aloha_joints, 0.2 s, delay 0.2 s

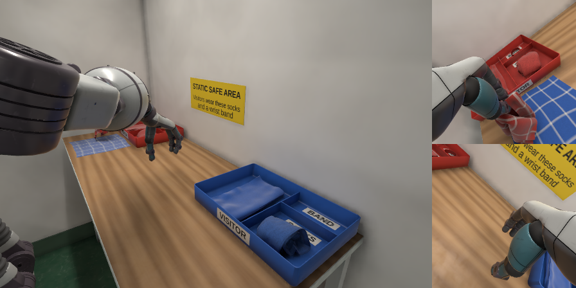R joints 62 59 -79 118 36 -58 55, 588 -193 129, -1 0 -100, 97 26 -1, 79, tips 22 8 153, 30 107 154, 5 107 155. L joints 4 35 17 119 42 -82 -2, 529 448 165, 1 -1 -100, -99 12 -1, 0, tips 20 -46 154, 29 -62 155, 5 -59 153. Torso joints 569. Base. Camera 262 -967 477, 56 75 -36, 80 -59 1
[0.062, 0.604, 0.292, 2.073, 0.731, -1.433, -0.036, 0.00, 0.020, -0.046, 0.154, 0.029, -0.062, 0.155, 0.005, -0.059, 0.153, 1.088, 1.026, -1.383, 2.066, 0.635, -1.009, 0.967, 0.66, 0.022, 0.008, 0.153, 0.030, 0.107, 0.154, 0.005, 0.107, 0.155, 0.569, 0.000, 0.000, 0.000]

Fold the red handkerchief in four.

[0.081, 0.592, 0.228, 2.115, 0.715, -1.449, -0.018, 0.00, 0.025, -0.079, 0.140, 0.029, -0.039, 0.145, 0.007, -0.051, 0.149, 1.088, 1.026, -1.383, 2.066, 0.635, -1.009, 0.967, 0.66, 0.022, 0.008, 0.153, 0.030, 0.107, 0.154, 0.005, 0.108, 0.155, 0.569, 0.000, 0.000, 0.000]
